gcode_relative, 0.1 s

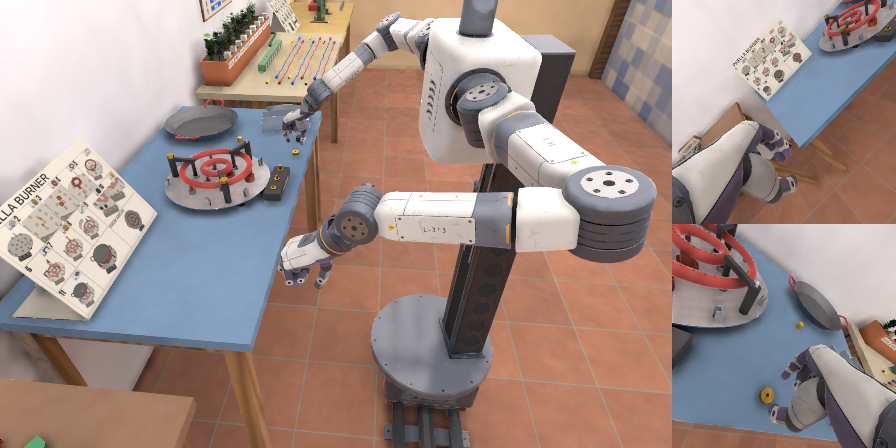R 497 -468 59, 0 0 -100, 92 -38 0, 24, tips 15 20 124, 15 74 125, 6 43 74, -10 40 66, -21 39 60. L 420 410 223, 0 -1 -100, -94 34 0, 25, tips 15 -27 124, 24 -67 126, 7 -67 126, -10 -40 66, -21 -40 60. Base. Camera 380 981 819, -2 -78 -63, -100 3 -1

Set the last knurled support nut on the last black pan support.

T1 G91 G1 X0.1 Y0.2 Z-8.2 A0.0 B0.0 C0.0 S24.1
T2 G91 G1 X0.0 Y0.0 Z0.0 A0.0 B0.0 C0.0 S24.8
